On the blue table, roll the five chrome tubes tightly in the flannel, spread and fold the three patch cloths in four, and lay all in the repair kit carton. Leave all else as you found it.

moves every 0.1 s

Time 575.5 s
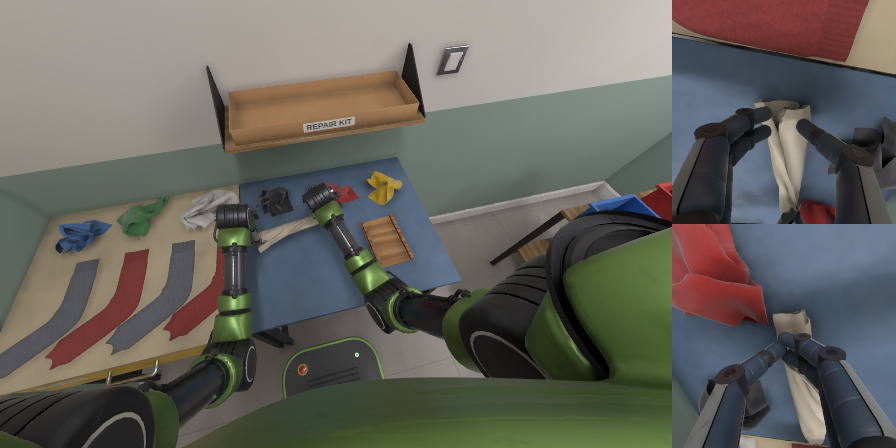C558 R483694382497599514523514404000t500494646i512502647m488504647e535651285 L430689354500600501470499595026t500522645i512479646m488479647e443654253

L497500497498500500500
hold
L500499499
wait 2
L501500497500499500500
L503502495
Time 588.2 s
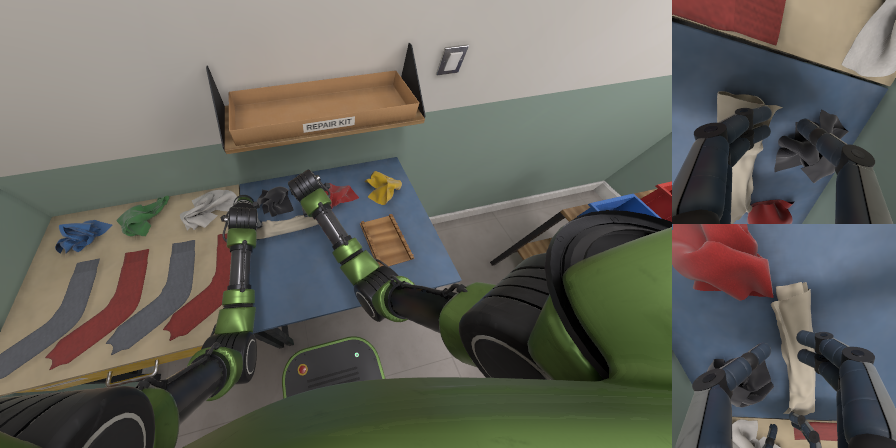C558 R474685383498600508523509403028t500477645i512522646m488522646e529647291 L425692376493595530463469588028t500523645i512478647m488478647e443653256

R468502515 L504487517491503499500
R468502516500501501500 L505490519490503498500
R468503517500502501500 L507492520489504498500
R470504517501503501500 L509494520489504498500
R474505517 L510495519490504498500
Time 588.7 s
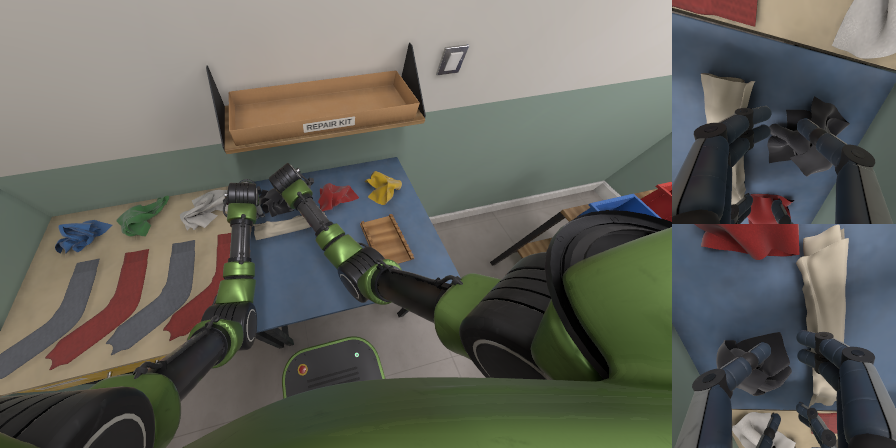C558 R460687390498600508521509403028t500477645i512522646m488522646e519639299 L428689384496599515467484593028t500523645i512478647m488478647e442647272

R479505514 L509497516492504498500
R485503510500501500500 L508497512494503499500
R492502505 L505498506
hold
R500499499
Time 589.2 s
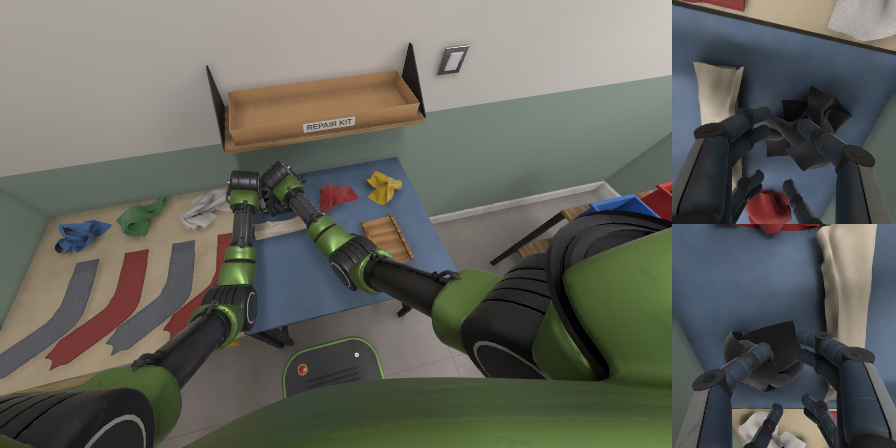C558 R455688394498600508520508402028t500477645i512522646m488522646e514634304 L430688388498600508470491595028t500523645i512478647m488478647e442643280

L501499499500500500500
hold
R501500500t500502500i500498500m500498500 L501500500t500496500i500504500m500504500
R501502501t500503499i500497499 L500502501499500500500t500496499i500503499m500503499
R500505502498500500500t500502500i500498500 L500505503498500499500t500497500i500503500m500503500
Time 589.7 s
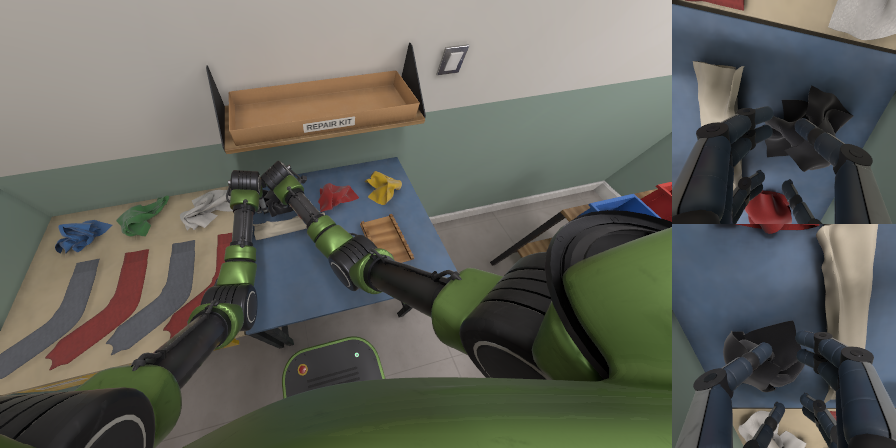C558 R455689394498600508520509402025t500479645i512520646m488521646e514633305 L430689388498600508470492595023t500520645i512480646m488480646e442642281

R500510503496500500500t500504499i500497499m500498499 L500510505496501499500t500496499i500504499m500503499
R500515505495500499500t500499501i500501501m500501501 L500515507495502499500t500491497i500507498m500507498
R500519506494500498500t500503499i500497499m500497499 L500519508493502499500t500498500i500502500m500502500
R499520506493500498500t500498501i500501501m500501501 L500521509493502498500t500502501i500498501m500499501
R498520505494500499500 L500521507494502498500t500505502
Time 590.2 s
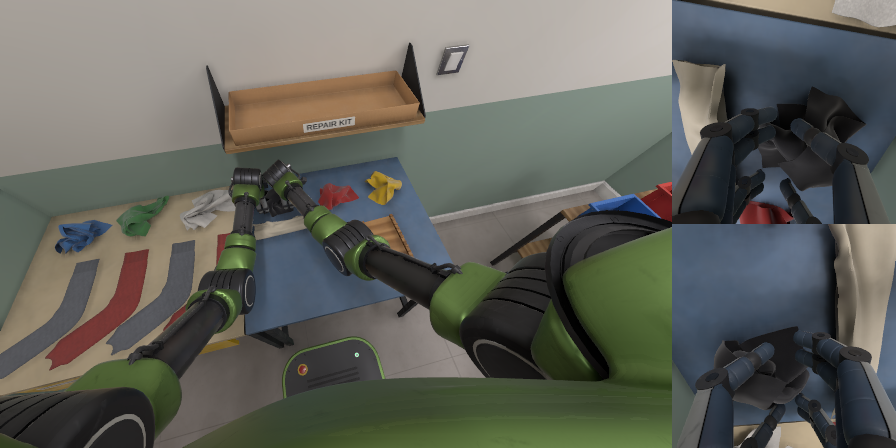C558 R454696397501600499520499402023t500480645i512519646m488520646e510627311 L430697392500600498472502596017t500517645i512483646m488483646e441637288

R499519503m500501501 L500520505
R499515501 L501516502
R500511500 L501511501m500499500
R500505499 L501506500
hold
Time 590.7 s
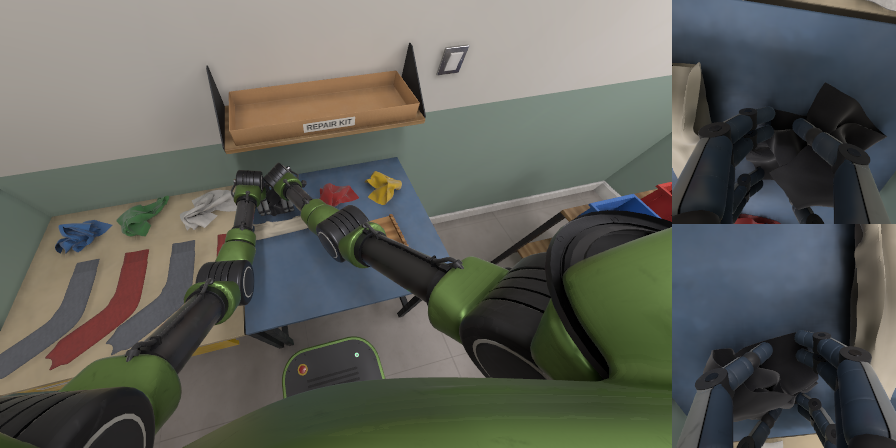C558 R453702398501600497520497402025t500478646i512520647m488520647e507619316 L430702393501600497473503596019t500518645i512482647m488482647e441634292

hold
Lt500502501
hold
R501500499t500504500i500495500m500496500 Lt500498501i500504500m500504500
R501501500t500505500m500495500 L501502498t500497501i500505500m500505500
R501501501i500494500m500495500 L501503498t500496500i500505500
R501501502t500505500i500494500m500495500 Lt500495500i500505500m500505500
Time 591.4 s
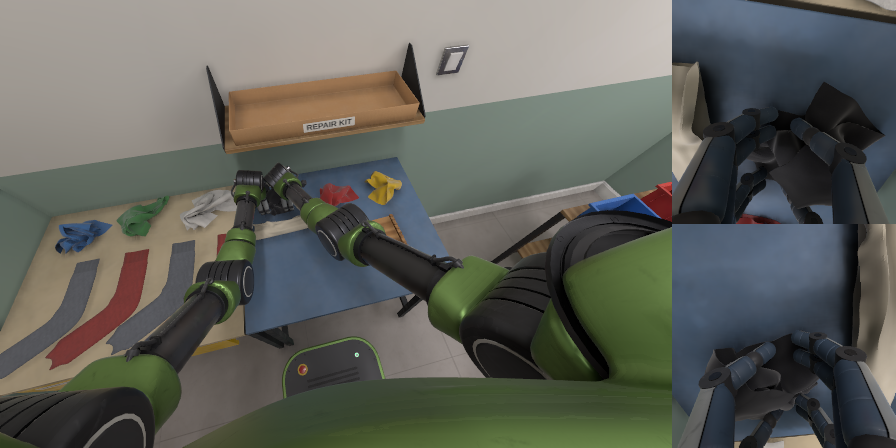C558 R453702398500600498520498402018t500482645i512517647m488517647e506618317 L430702394501600497473503596014t500516645i512485647m488485647e441634292

R501501501t500504500i500494500m500495500 Lt500495500i500505500m500505500
R501501501t500504501i500494500m500495500 Li500505500m500505500
R501501501t500504501i500494500m500494500 Lt500496501i500506500m500505500
R501501502t500504501i500494500m500494500 Lt500496501i500506500m500505500
Rt500505500i500494500m500494500e489464517 Lt500495500i500506499m500505500
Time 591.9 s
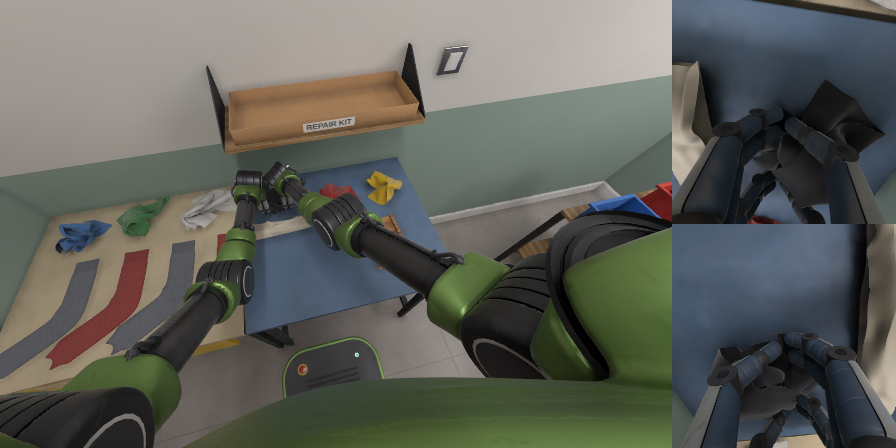C558 R453702400500600498520498402004t500489645i512509647m488510647e504612321 L430702394501600497473503596002t500510645i512491647m488491647e441634293

R502501499t500505500i500494500m500494500 Lt500495500i500507499m500506500
Rt500505500i500494499m500494499 Lt500495500i500506500m500506500
Rt500505500m500494499 Lt500495500i500505500m500506500
Rt500506500i500496499m500494499 Lt500495498i500504498m500505498
Rt500505497i500494497m500495498 Lt500486493i500511494m500512494
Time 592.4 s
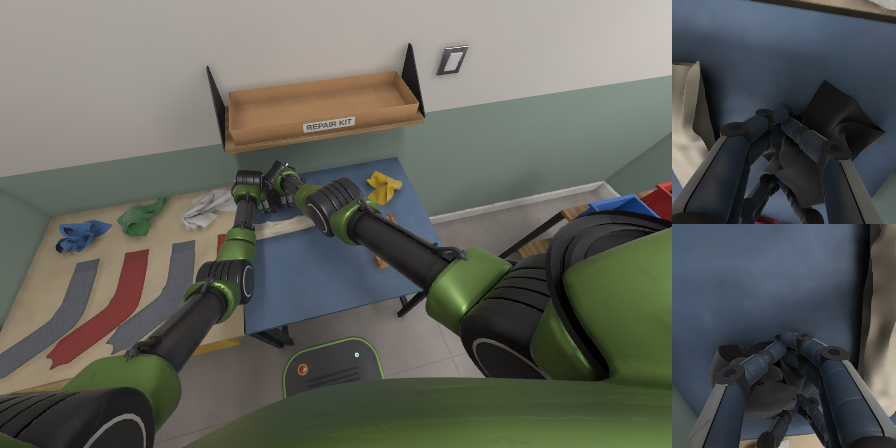C558 R452702401500600498520498402000t500494646i512505648m488504647e502604324 L430702394501600497473503596000t500505646i512496648m488496648e441634293

Rt500514493i500487494m500489495 Lt500479488i500517491m500518491
Rt500521487i500480490m500483491 Lt500478487i500518491m500519490
Rt500522487i500480490m500482490 Lt500480488m500518491
Rt500520488m500483491
hold
Rm500484492
R502500498
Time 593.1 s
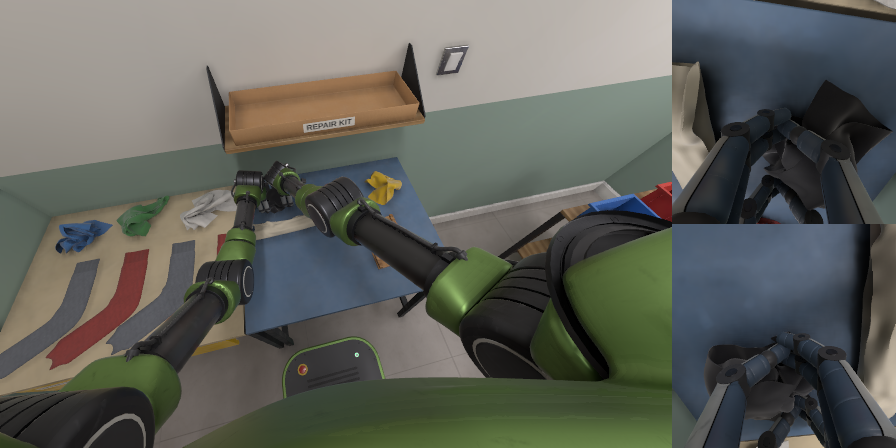C558 R453702401500600498520498402000t500498644i512501646m488501646e502605324 L430703394501600497473503596000t500501644i512499646m488498646e441634293

R502498498e507520492 L501499497
R503494496 L501495496
R505488491 L501490493
R506482487 L501484490
R507479483502500501500 L501481486502499501500
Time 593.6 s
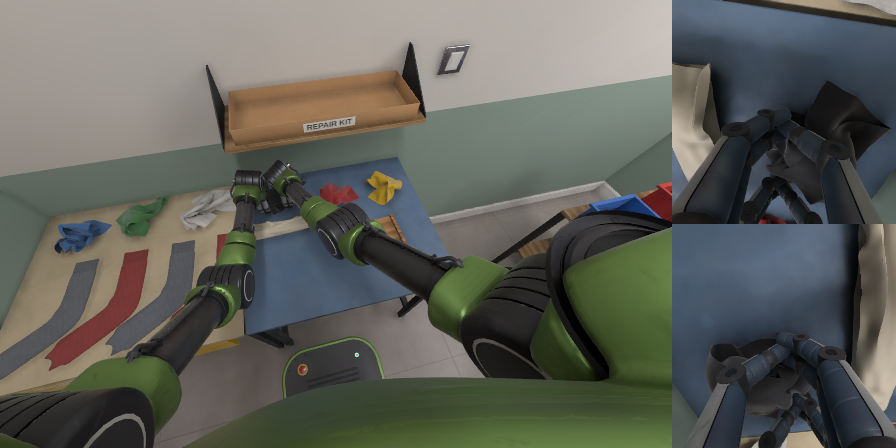C558 R450699405501600497520497402000t500498644i512501646m488501646e504619322 L427699397501600497473504596000t500501644i512499646m488499646e438635296

R508479482504500501500 L501479484504499501500
R509481481505500501500 L500481481505498502500
R509482482506500501500 L500481481506498502500
R509484482505500501500t500497502i500503501m500503501 L499483481505498502500t500504501i500497500m500497500
R509486482505500501500 L499485482505499501500
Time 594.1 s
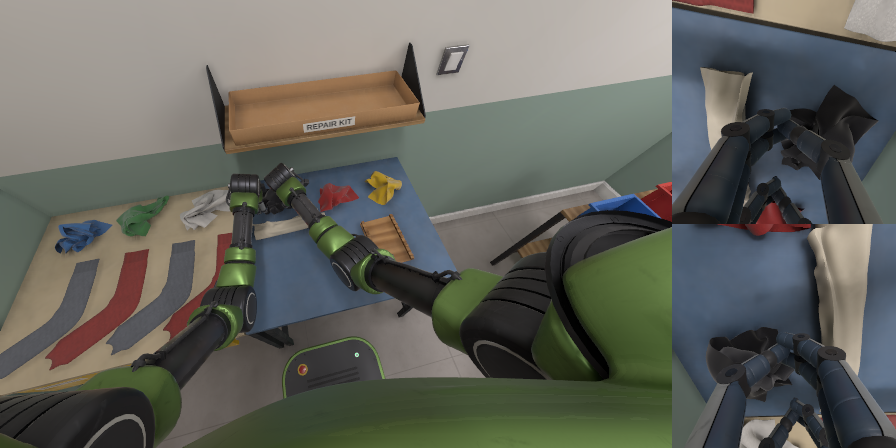C558 R457691392499600505520505402000t500497644i512501646m488501646e515635303 L430692384499600504471495596000t500502644i512498646m488498647e442644279

R508489485i500503500 L499488485504499501500t500503501i500498500
R506492489503500500500t500499500 L499492489t500495498i500504498m500504498
R503495494 L500495494t500496499i500503499m500503499
Rm500500499 L500498497t500499500i500502500m500502500
Rt500501500i500499500 Li500501500m500501500
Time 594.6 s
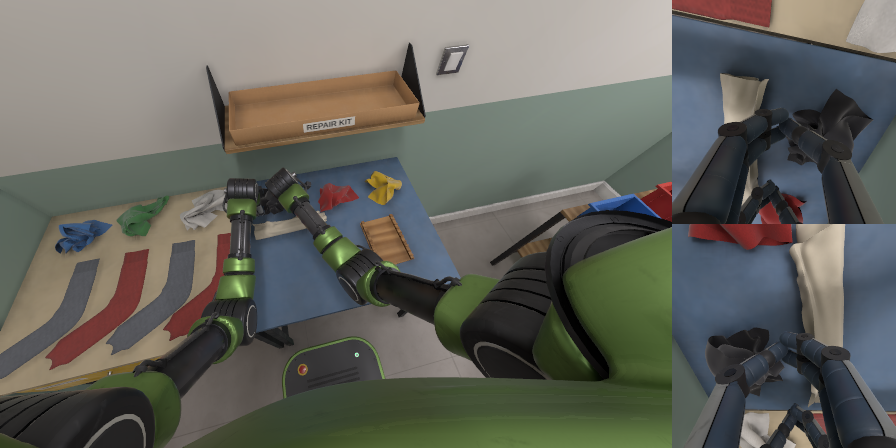C558 R459688388498600509520509402000t500495645i512504647m488504647e518640298 L430688380498600508470492595000t500504645i512496647m488496647e442646274

R501499499m500499499 Lt500501500i500501500m500501500
Li500500499m500500499
hold
Rt500499500m500499500 Lt500499500i500501500m500501500
Lt500498499i500502499m500502499
hold
Rt500501500 Lt500499500i500501500m500501500
Rt500501500 Lt500499500i500501500m500501500
hold
Rt500499500 Lt500500499
Lt500501500m500501499
Lt500499500
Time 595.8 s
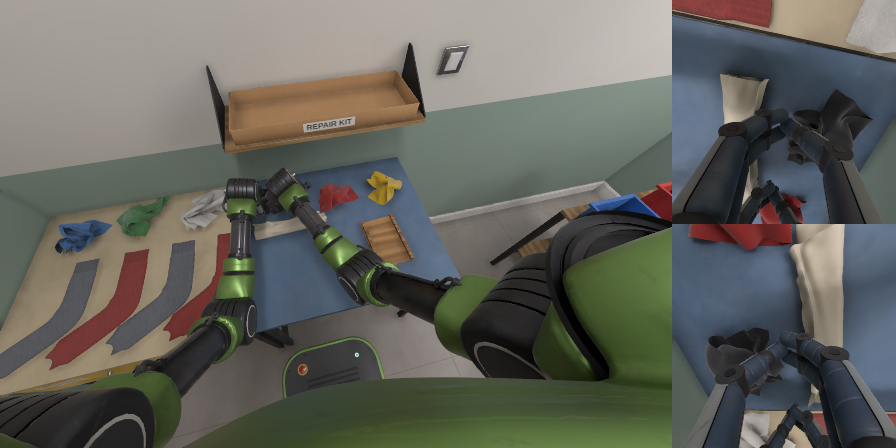C558 R459688387498600509520509402000t500495645i512504647m488504647e518640298 L430688380498600508470492595000t500504645i512496647m488496646e442646274

Rt500501499 Lm500501499
Ri500499499
Rt500501500 Lt500499500
Rt500501500m500499499 Lm500501500
Lt500500499
Lt500500499
hold
Lt500499500
Lt500498500m500502499
hold
Lt500499500m500501500
hold
hold
Lt500500499i500500499
Lt500501500m500500499
Lt500499500m500501499
Lt500498500i500502500m500502499
Lt500498499
Li500502500m500501500
Lt500500499i500501500
Li500501499
Lt500499500m500501499
Lt500498500m500502499
Li500502499
Li500501499
Lt500499500i500501500m500501500
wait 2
Lt500500499
Lt500500499m500501500
L501498499
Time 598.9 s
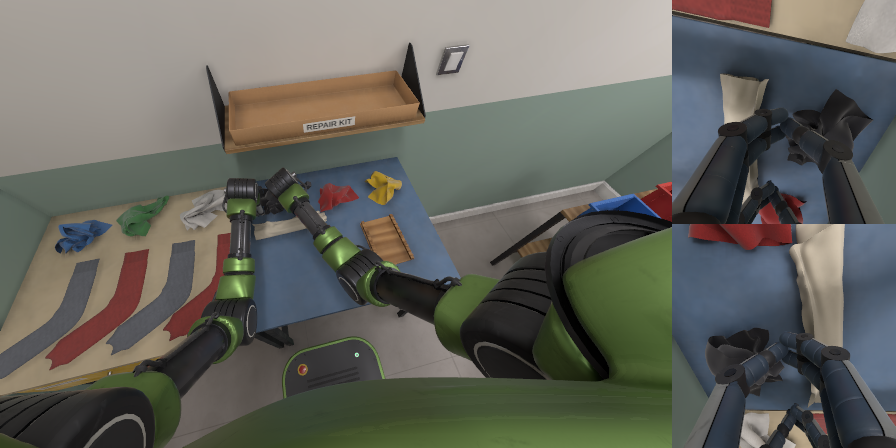C558 R459688387498600509520509402000t500496645i512504647m488504646e518640298 L430688380498600508470492595000t500505645i512496647m488496647e442646274

Re499505502 Lt500499500m500501499e500505502
Re499510503 Lt500498500e500511503
Re498515503 Li500501499m500501499e500516504
R500497500e498517504 Le499518505
Re498518504 Lt500499500e499519505
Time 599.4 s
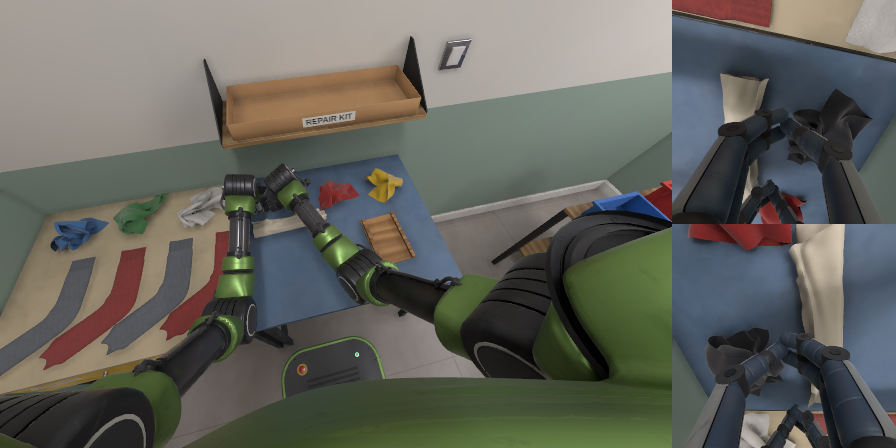C558 R457683387498600509520509402000t500496645i512504647m488504646e516640298 L428683380498600508470492595000t500504645i512496647m488496647e441646274

Re498518504 Le499519506
R501499499e498516504 L500499499e499517506
R501500499e498513504 Le499513505
Re499509503 L500500499i500501500
hold
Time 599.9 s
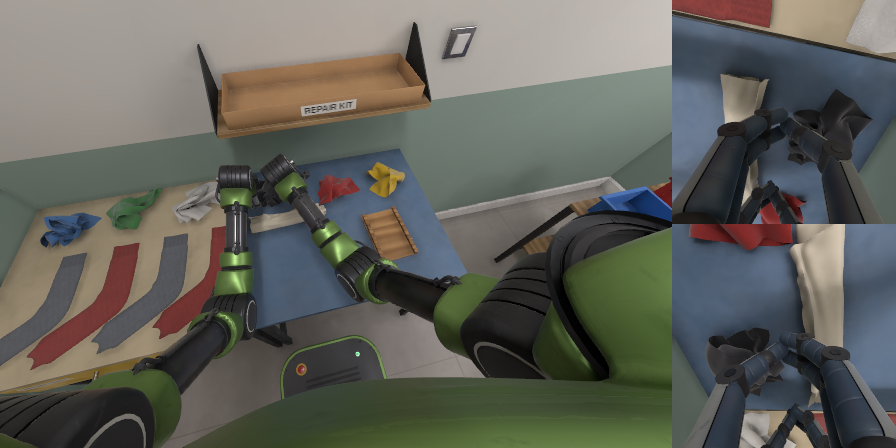C558 R454676390498600509519509402000t500496645i512504647m488504646e512639302 L425676383498600508470492595000t500504646i512496647m488496647e437646278

hold
L501499499t500500499m500501500
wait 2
Lt500499500i500502499
Lt500498500m500502499
hold
Lt500499499m500501499
Li500501500
R500500501t500496500i500503500m500504500 L500500501t500503500i500497500m500497500
R499502503499500500500t500486501i500513501m500513501 L501502503t500511500i500489500m500489500
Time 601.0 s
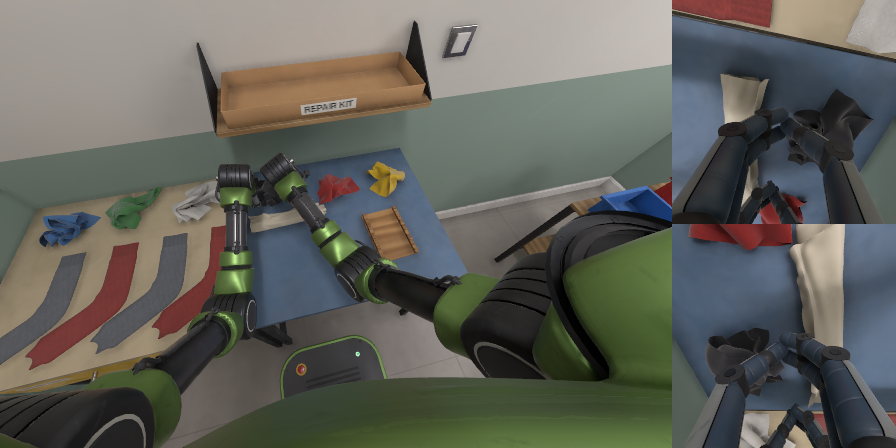C558 R454675390498600509519509402000t500496645i512504647m488504646e512639302 L425675383498600508470492595000t500505645i512496647m488496647e437645279

R498504507498500500500t500482501i500515500m500515500 L501504505499500500500t500517501i500485500m500484500
R497505510498500500500t500481500i500519500m500518500 L501506507498500499500t500515500i500484500m500485500
R496506513498500500500t500488500 L501507509497500499500m500490500
R495507514497500500500i500508500 L501507510497500499500t500504500
R495508515497500500500 L501508511497500499500i500498500
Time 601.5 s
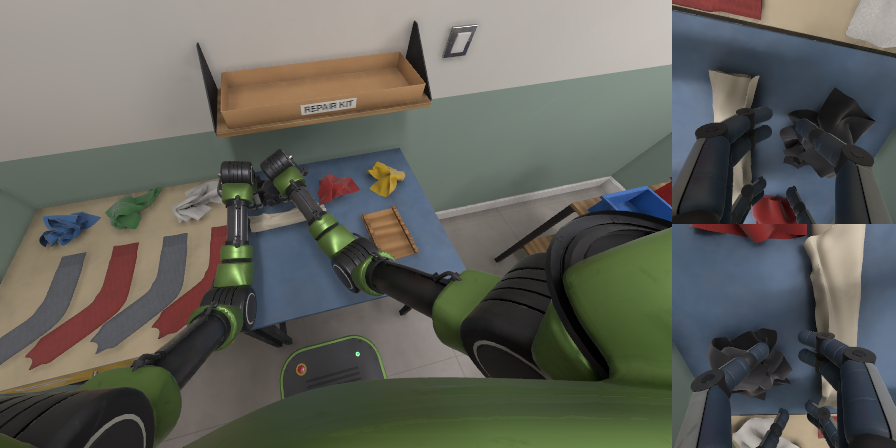C558 R452678395499600505519506402033t500474646i512524647m488524646e509635306 L425678386499600504470495595026t500522645i512479647m488479646e436643283

R495508515497500499500 L501508511
R495508515498500499500 L501508511498500499500
R495507515498500499500 L501508510497500500500
R496507514498500500500 L501507510497500500500
R496507513497500500500 L502507509497500500500
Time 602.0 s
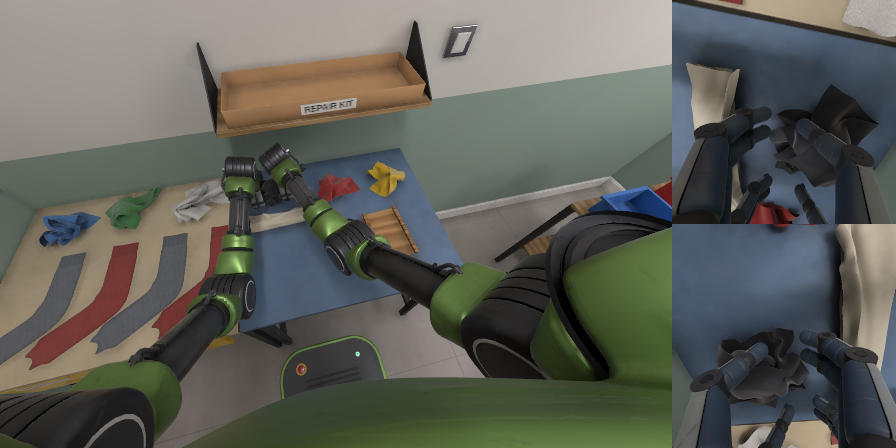C558 R450681401500600501519501402035t500473646i512525647m488525646e505626314 L425682391500600500470500596027t500523646i512478647m488478646e436639289

R497505511 L501505508
R498503508 L501504505499500499500
R500501504499500500500 L501502503
hold
R500499499500500500500
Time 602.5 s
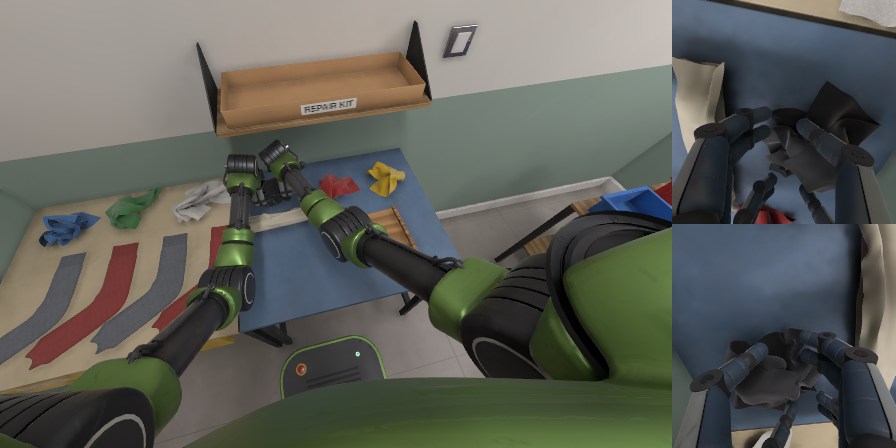C558 R449683405500600498519498402035t500473646i512525647m488525646e503621318 L425684393501600498470502595027t500523646i512478647m488478646e436637291

hold
L500499499
R501499499
R501500499 L500501499
R501502499 L501502499
R501505499 L501505498
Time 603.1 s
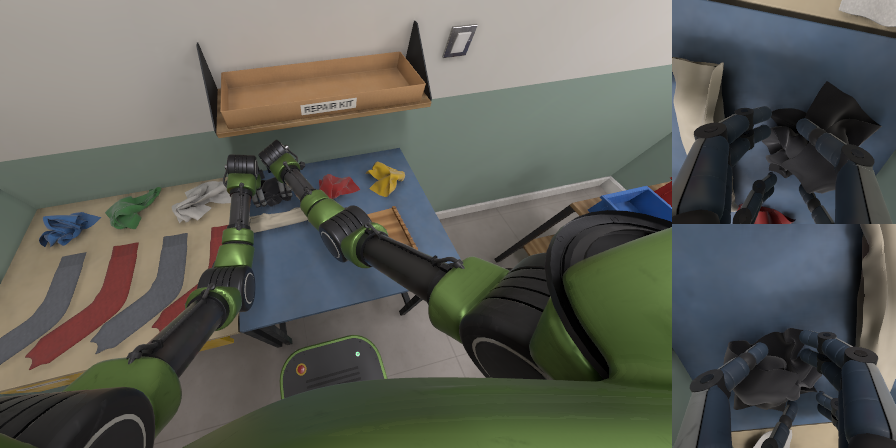C558 R449684405500600498519498402035t500473646i512525647m488525646e503621318 L425685394501600498470502595027t500523646i512478647m488478646e436637292

R501508498 L501508498
R501509498 L501510498
R501510498 L501510498
R501508499 L500507499
R500506499 L500506499
